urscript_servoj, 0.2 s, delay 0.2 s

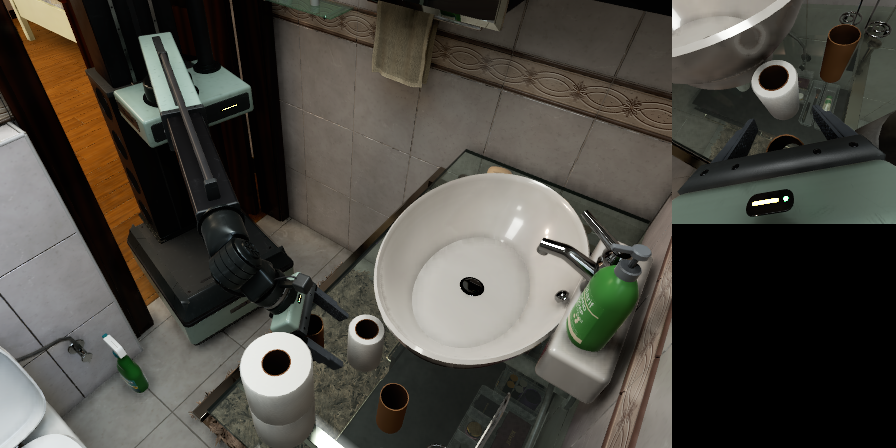R joints 16 312 37 -71 -67, 970 -113 57, 47 46 -75, 70 -72 0, 94. Torso joints 533. Camera 1325 -420 809, -55 46 -69, 64 77 1
servoj([0.2818, 0.312, 0.6540, -1.2398, -1.1663])
rq_move(37)
set_torso([0.533])

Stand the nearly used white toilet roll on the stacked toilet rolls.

servoj([0.2456, 0.331, 0.6434, -1.2179, -1.1355])
rq_move(44)
